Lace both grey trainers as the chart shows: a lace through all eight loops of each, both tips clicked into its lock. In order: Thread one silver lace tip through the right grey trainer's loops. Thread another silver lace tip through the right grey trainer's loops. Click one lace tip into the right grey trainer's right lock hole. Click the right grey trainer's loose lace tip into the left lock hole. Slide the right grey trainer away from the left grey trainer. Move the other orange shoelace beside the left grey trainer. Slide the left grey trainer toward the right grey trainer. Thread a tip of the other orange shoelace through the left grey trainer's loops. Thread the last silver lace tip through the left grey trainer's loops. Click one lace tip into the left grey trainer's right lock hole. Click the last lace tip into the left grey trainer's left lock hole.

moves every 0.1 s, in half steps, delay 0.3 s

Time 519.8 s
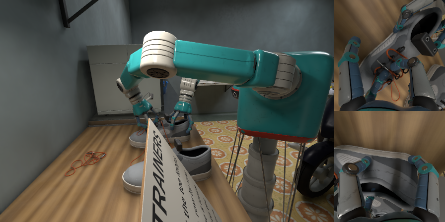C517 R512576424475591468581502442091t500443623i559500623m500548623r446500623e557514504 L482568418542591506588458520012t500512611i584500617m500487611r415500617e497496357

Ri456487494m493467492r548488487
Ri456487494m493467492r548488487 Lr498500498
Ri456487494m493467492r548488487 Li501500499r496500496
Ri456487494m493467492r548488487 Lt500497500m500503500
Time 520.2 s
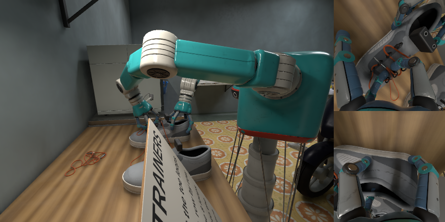C517 R512576424475591468581502442091t500443623i559500623m500548623r446500623e557514504 L482569417542591506588458520012t500513611i595500610m500487611r408500612e497496357

Ri456487494m493467492r548488487 Lt500495500m500505500
Ri456487494m493467492r548488487 Lm500505500
Ri456487494m493467492r548488487 Lt500495500m500505500
Ri456487494m493467492r548488487 Lt500495500m500505500
Ri456487494m493467492r548488487 Lt500495500m500505500
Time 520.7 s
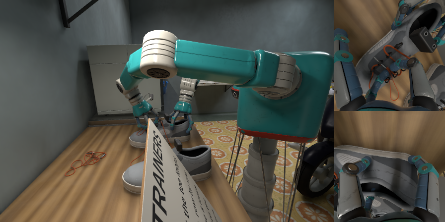C517 R512576424475591468581502442091t500443623i559500623m500548623r446500623e557514504 L482568417542591506588458520006t500509611i596500608m500490611r408500612e497496357

Ri456487494m493467492r548488487 Lt500495500m500506501
Ri456487494m493467492r548488487
Ri456487494m493467492r548488487 Lt500492493i499500501m500513490r497500497
Ri456487494m493467492r548488487 Lt500484486i497500503m500523478r499500499
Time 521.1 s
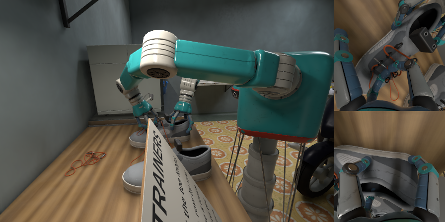C517 R512576424475591468581502442091t500443623i559500623m500548623r446500623e557514504 L482568417542591506588458520000t500505612i596500608m500493613r408500612e497496357

Ri456487494m493467492r548488487 Lt500479479i495500504m500529467r502500502
Ri456487494m493467492r548488487 L501498504i495500504m500528468r504500503
Ri456487494m493467492r548488487 L500498508i495500504r504500503
Ri456487494m493467492r548488487 L499496512i495500504r504500503
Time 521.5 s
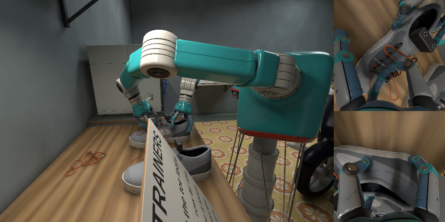C517 R512576424475591468581502442091t500443623i559500623m500548623r446500623e557514504 L482568417542591506588458520000t500504613i594500611m500494614r409500613e497496357

Ri456487494m493467492r548488487 L499496512i494500504r504500502
Ri456487494m493467492r548488487 L499496512i494500504r502500502e498496518
Ri456487494m493467492r548488487 L500496510i494500504r502500501
Ri456487494m493467492r548488487 L501496506i494500503r504500502
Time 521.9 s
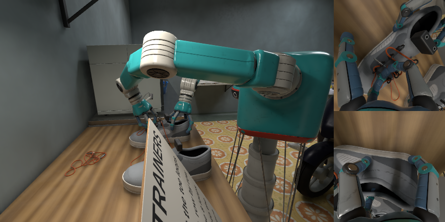C517 R512576424475591468581502442091t500443623i559500623m500548623r446500623e557514504 L481568419542591506588458520000t500504613i587500615m500494614r414500617e496496359

Ri456487494m493467492r548488487 Li494500503
Ri456487494m493467492r548488487 Li495500503r504500502
Ri456487494m493467492r548488487 Li495500502r504500502
Ri456487494m493467492r548488487 Lr504500502
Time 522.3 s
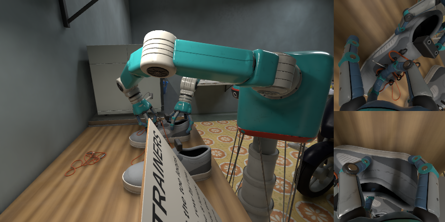C517 R512576424475591468581502442091t500443623i559500623m500548623r446500623e557514504 L481568421542591506588458520000t500504613i581500619m500494614r418500619e496496360

Ri456487494m493467492r548488487
Ri456487494m493467492r548488487 Lt500481479r502500501
Ri456487494m493467492r548488487 L502498498498498500500t500486484i505500498m500523476r497500498
Ri456487494m493467492r548488487 L503496497496496499500t500498493i511500494m500508490r489500493
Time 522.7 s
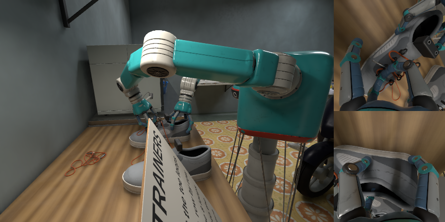C517 R512576424475591468581502442091t500443623i559500623m500548623r446500623e557514504 L481568421542591506588458520000t500504613i575500622m500494614r423500621e496496360

Ri456487494m493467492r548488487 L499488496502498500500t500507497i515500491m500495496r486500491
Ri456487494m493467492r548488487 L495480497507500504500t500508499m500492498r486500490
Ri456487494m493467492r548488487 L491482514494500509500t500508501i509500494m500491500r489500492
Ri456487494m493467492r548488487 L492492535475500513500t500504501i506500496m500495501
